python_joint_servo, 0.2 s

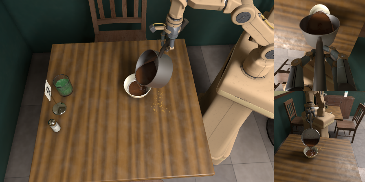R joints 66 40 50 -29 102 38, 232 -365 314, 8 -7 -99, -72 -70 -1, 8, tips 0 -13 122, 10 14 123, -10 5 123. Torso joints 464. Camera 857 -145 1032, -45 -26 -86, -50 86 0
arm.servo_j([1.158, 0.703, 0.870, -0.505, 1.778, 0.661])
arm.gripper.move(0.008)
arm.move_thumb(0.000, -0.013, 0.122)
arm.move_index(0.010, 0.014, 0.123)
arm.move_middle(-0.010, 0.005, 0.123)
torso.move(0.464)

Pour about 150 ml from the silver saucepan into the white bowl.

arm.servo_j([1.159, 0.707, 0.855, -0.507, 1.788, 0.655])
arm.gripper.move(0.000)
arm.move_thumb(0.000, 0.009, 0.109)
arm.move_index(0.010, -0.006, 0.113)
arm.move_middle(-0.010, -0.009, 0.115)
